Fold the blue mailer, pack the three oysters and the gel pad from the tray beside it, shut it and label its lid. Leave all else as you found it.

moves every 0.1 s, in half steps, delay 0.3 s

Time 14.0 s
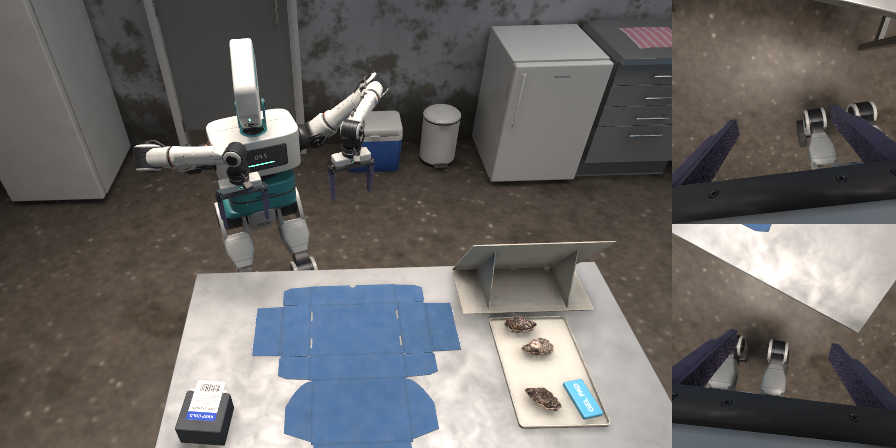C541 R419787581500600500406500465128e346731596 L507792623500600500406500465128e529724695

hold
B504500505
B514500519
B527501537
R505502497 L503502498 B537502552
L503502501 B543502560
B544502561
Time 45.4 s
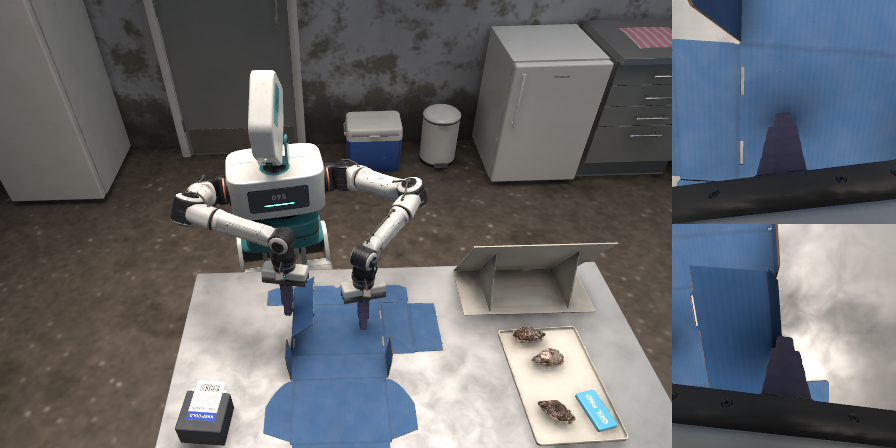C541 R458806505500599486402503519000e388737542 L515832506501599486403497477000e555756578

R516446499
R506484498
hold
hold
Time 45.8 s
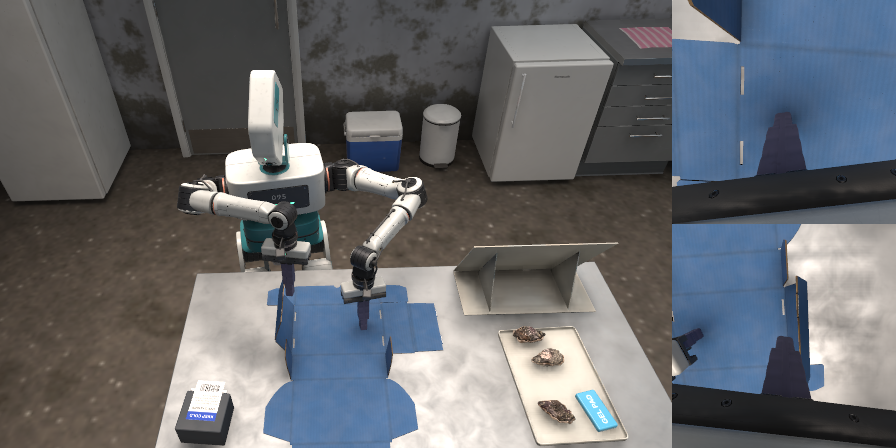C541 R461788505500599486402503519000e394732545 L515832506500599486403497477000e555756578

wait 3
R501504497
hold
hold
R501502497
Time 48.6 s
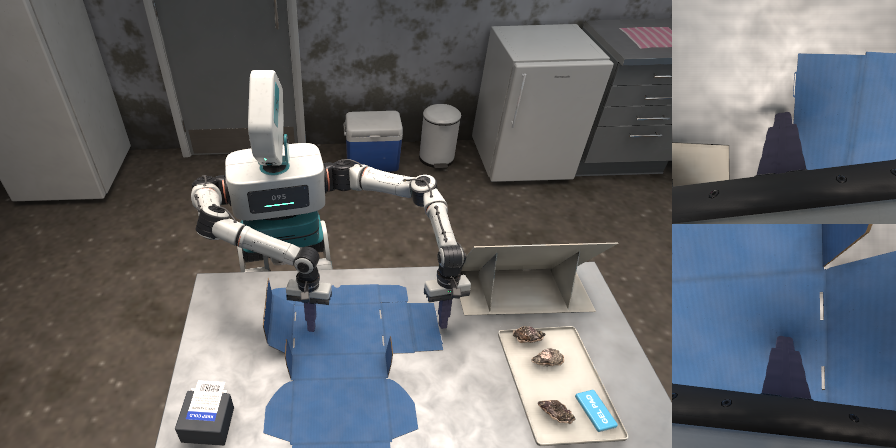C541 R474832504501599486402503519000e405751539 L576833507501599486403498477000e567764591

L489492498
L487482499
L484472499
L483466497
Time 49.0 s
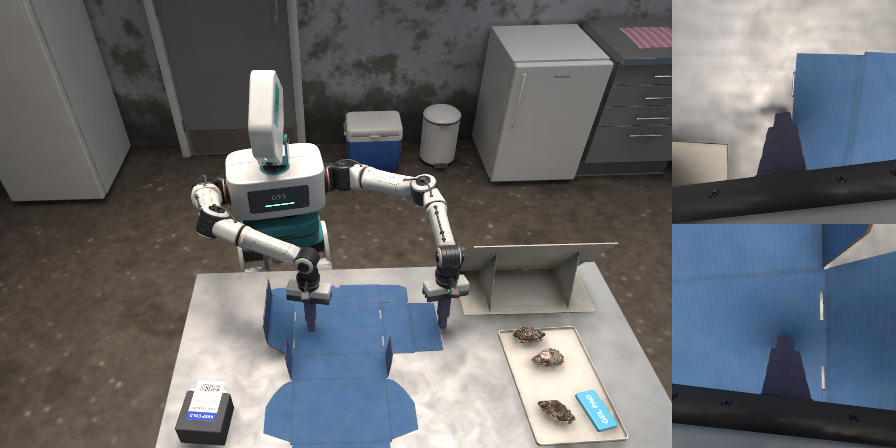C541 R474832504500599486402503519000e405751539 L576832507502599486403498477000e567764591

L481464496
L478462496
L473464496
L469468497
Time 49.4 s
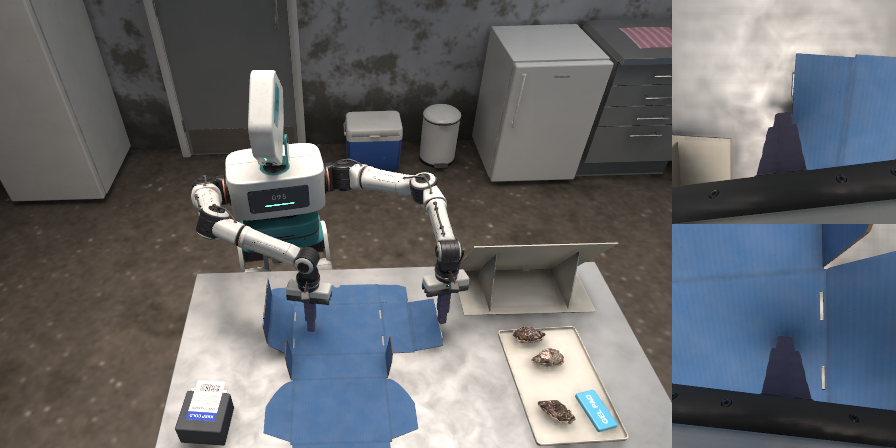C541 R474832504500599486402503519000e405751539 L575825507502599486403498477000e566761591

L462476497e494482499
L456482496e494482499
L456490496
L454498497
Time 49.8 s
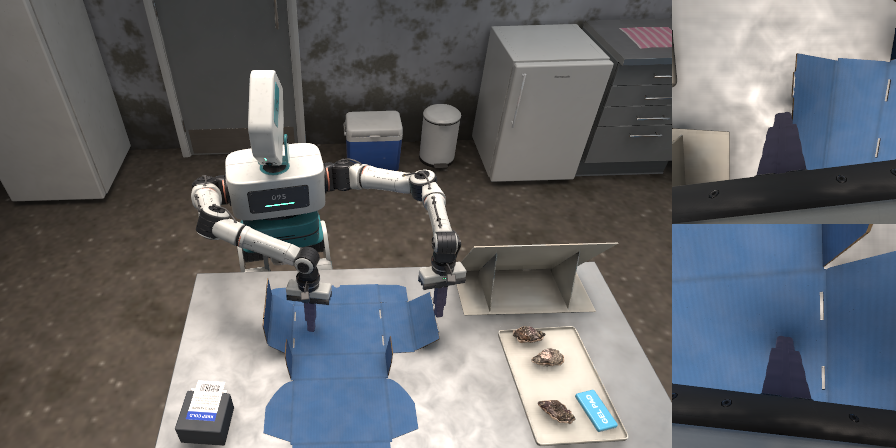C541 R474832504500599486402503519000e405751539 L569817507502599486403498477000e565758591

L454510497
L459510497
L457518498
L457530498
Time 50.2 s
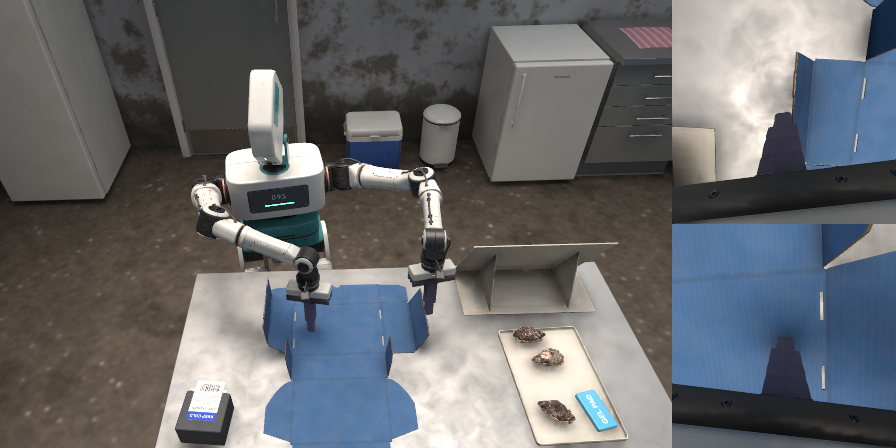C541 R474832504501599486402503519000e405751539 L562816507501599486403498478000e565756591

L476542497
L499552496
L516560499e506518501
L519560499e506516505
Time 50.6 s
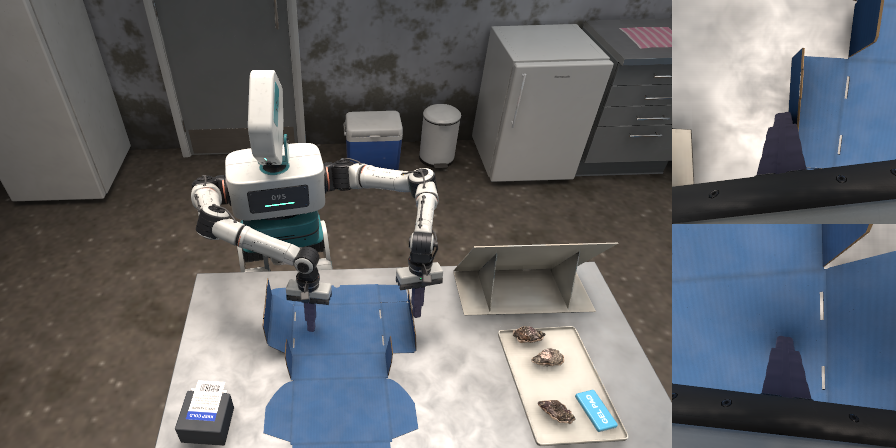C541 R474832504501599486402503519000e405751539 L554821506501599486403498478000e565758590

L504544499
L489518498
L483498497
L483486497
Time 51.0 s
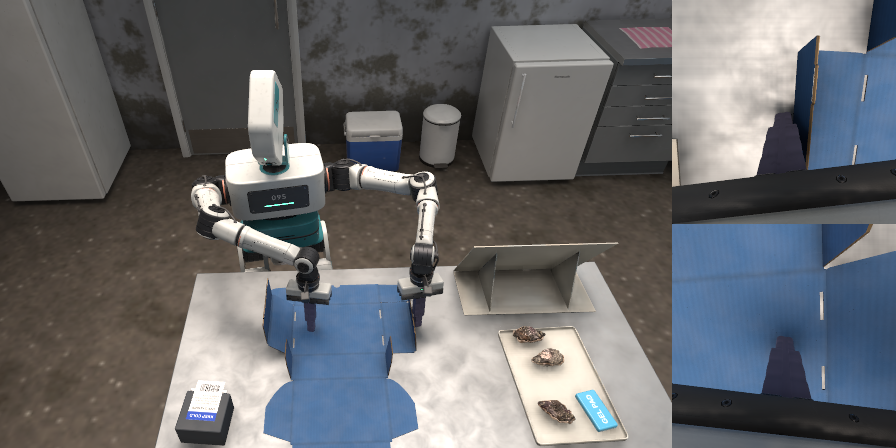C541 R474832504500599486402503519000e405751539 L557832507500599486403497478000e566761590

L481470496
L474460498
L467456498
L462458497
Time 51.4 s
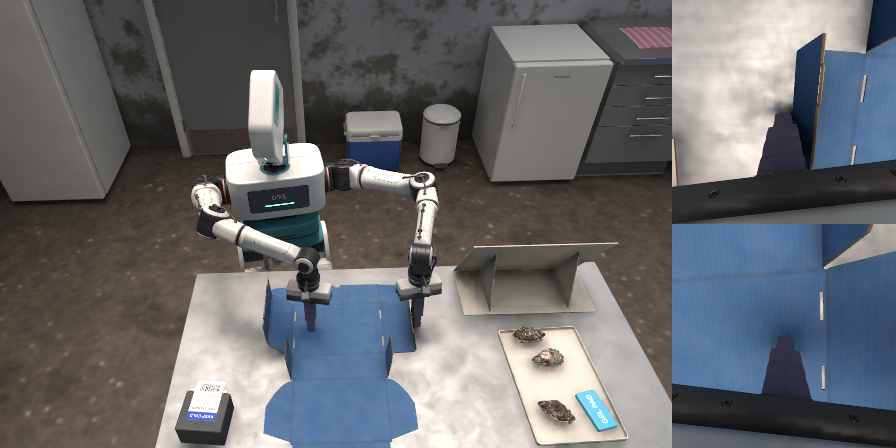C541 R474832504500599486402503519000e405751539 L556829507502599486403498477000e565760590

L456464496
L451470495
L443480495
L441492495e488486489
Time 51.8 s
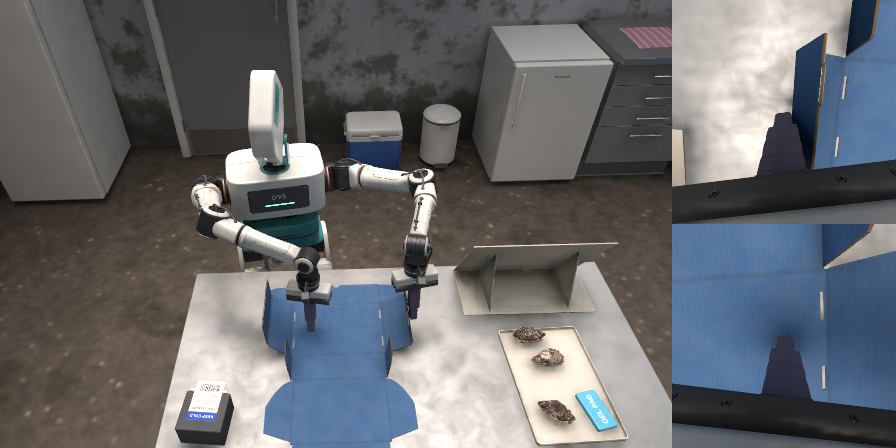C541 R474832504500599486402503519000e405751539 L551819507502599486403499477000e564756589

L434518496e488492486
L432542496
L429560495
L451566495
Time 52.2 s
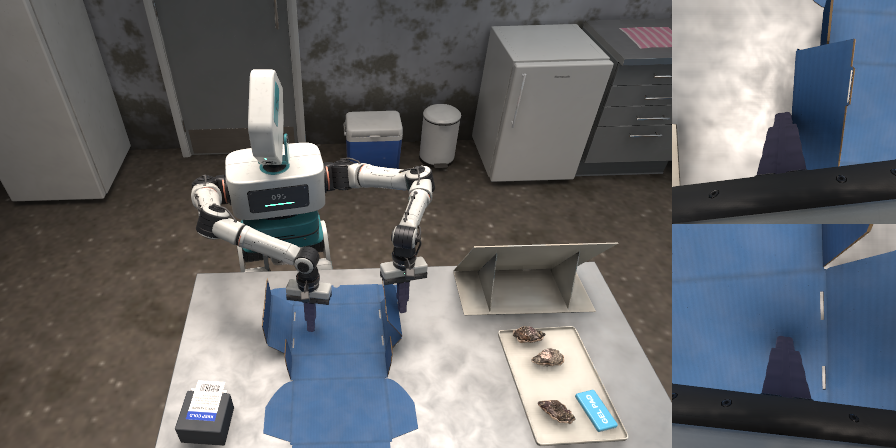C541 R474832504500599485402503519000e405751539 L539811506502599484403498477000e561752588

L513518501
R500514507 L576504509
R494484545501496502500 L610500512e531508542
R487454591504492502500 L607500519
